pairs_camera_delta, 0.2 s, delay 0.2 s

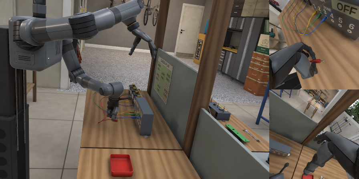R 39 -183 1230, -13 94 30, 99 14 -2, 96, tips 17 -13 122, 29 106 123, 6 107 125, -18 107 121. L -131 193 1417, -13 99 -9, 16 -7 -98, 0, tips 16 -34 107, 25 -55 108, 6 -45 63, -14 -42 56. Base. Camera 705, 13 -94 -30

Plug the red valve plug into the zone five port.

R: position x=+0 y=+0 z=+0 rotation rx=+0.0 ry=+0.0 rz=-0.1 thumb thumb_x=+0 thumb_y=+0 thumb_z=+0 | L: position x=+19 y=+1 z=+30 rotation rx=-2.6 ry=-16.1 rz=-1.4 thumb thumb_x=+3 thumb_y=-12 thumb_z=-6 index index_x=-1 index_y=+12 index_z=-7 middle middle_x=+0 middle_y=+0 middle_z=+0 ring ring_x=+0 ring_y=+0 ring_z=+0 | base forward=+0 left=+0 turn_left=+0.0
